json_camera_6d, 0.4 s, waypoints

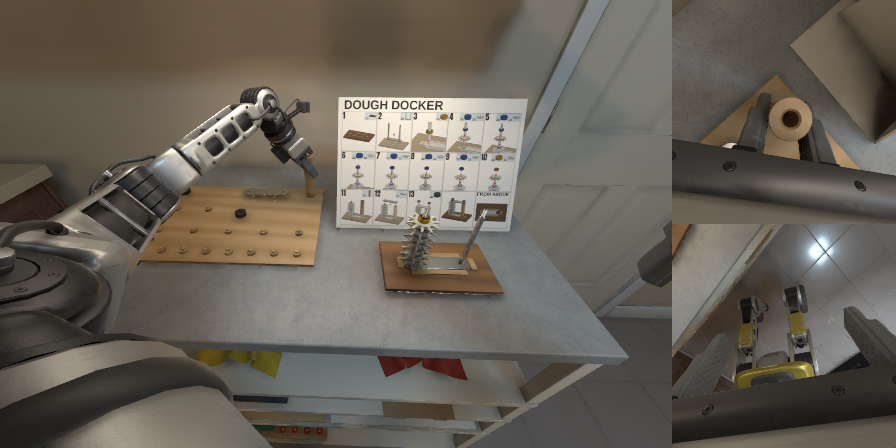R 259 47 136, 0 77 64, 82 37 -44, 110. L -69 -144 678, 41 48 77, 57 53 -63, 26. Base. Head 35 40. Camera 412, 0 -77 -64
{"right": {"position": [0.259, 0.047, 0.136], "rotation": [0.575, -0.525, 0.628, 0.818, 0.369, -0.441], "gripper": 0.110}, "left": {"position": [-0.069, -0.144, 0.678], "rotation": [0.713, -0.699, 0.055, 0.565, 0.527, -0.635], "gripper": 0.026}, "base": [0.000, 0.000, 0.000], "head": [0.612, 0.697]}

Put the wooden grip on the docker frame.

{"right": {"position": [0.259, 0.047, 0.136], "rotation": [0.575, -0.525, 0.628, 0.818, 0.369, -0.441], "gripper": 0.110}, "left": {"position": [-0.069, -0.158, 0.665], "rotation": [0.709, -0.703, 0.054, 0.570, 0.525, -0.632], "gripper": 0.019}, "base": [0.000, 0.000, -0.001], "head": [0.612, 0.697]}
